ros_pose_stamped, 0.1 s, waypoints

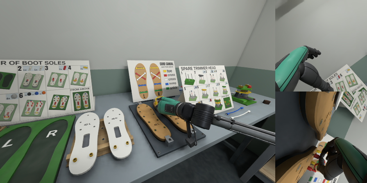R 634 -228 59, 84 -40 -37, 40 91 -8, 0, tips 17 41 106, 19 56 108, 7 43 70, -10 41 62, -22 40 56. L 474 236 454, 76 1 -65, -65 0 -76, 96, tips 15 12 123, 21 -106 124, 4 -106 125, -13 -107 122, -28 -104 102. Base. Head -8 6. Camera 236 -12 326, 91 -14 -40, -13 -99 4
right_pose: {position: {x: 0.6338, y: -0.2275, z: 0.0594}, orientation: {x: 0.146, y: 0.816, z: -0.147, w: 0.540}}
right_gripper: {position: 0.0000}
right_thumb: {thumb_x: 0.0171, thumb_y: 0.0409, thumb_z: 0.1065}
right_index: {index_x: 0.0185, index_y: 0.0560, index_z: 0.1081}
right_middle: {middle_x: 0.0066, middle_y: 0.0434, middle_z: 0.0695}
right_ring: {ring_x: -0.0099, ring_y: 0.0410, ring_z: 0.0617}
right_little: {little_x: -0.0216, little_y: 0.0396, little_z: 0.0560}
left_pose: {position: {x: 0.4735, y: 0.2363, z: 0.4536}, orientation: {x: -0.646, y: 0.641, z: -0.293, w: 0.295}}
left_gripper: {position: 0.0960}
left_thumb: {thumb_x: 0.0151, thumb_y: 0.0120, thumb_z: 0.1231}
left_index: {index_x: 0.0211, index_y: -0.1057, index_z: 0.1242}
left_middle: {middle_x: 0.0040, middle_y: -0.1062, middle_z: 0.1253}
left_ring: {ring_x: -0.0125, ring_y: -0.1069, ring_z: 0.1215}
left_little: {little_x: -0.0281, little_y: -0.1044, little_z: 0.1022}
base: {forward: 0.0000, left: 0.0000, turn_left: 0.000}
head: {pan: -0.141, tilt: 0.098}

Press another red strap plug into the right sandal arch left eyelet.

right_pose: {position: {x: 0.6338, y: -0.2285, z: 0.0519}, orientation: {x: 0.145, y: 0.816, z: -0.151, w: 0.539}}
right_thumb: {thumb_x: 0.0181, thumb_y: 0.0478, thumb_z: 0.1024}
right_index: {index_x: 0.0195, index_y: 0.0490, index_z: 0.1040}
right_middle: {middle_x: 0.0066, middle_y: 0.0438, middle_z: 0.0692}
right_ring: {ring_x: -0.0099, ring_y: 0.0409, ring_z: 0.0616}
right_little: {little_x: -0.0207, little_y: 0.0396, little_z: 0.0550}
left_pose: {position: {x: 0.4746, y: 0.2362, z: 0.4535}, orientation: {x: -0.645, y: 0.641, z: -0.293, w: 0.294}}
base: {forward: 0.0000, left: 0.0000, turn_left: -0.001}
head: {pan: -0.140, tilt: 0.099}
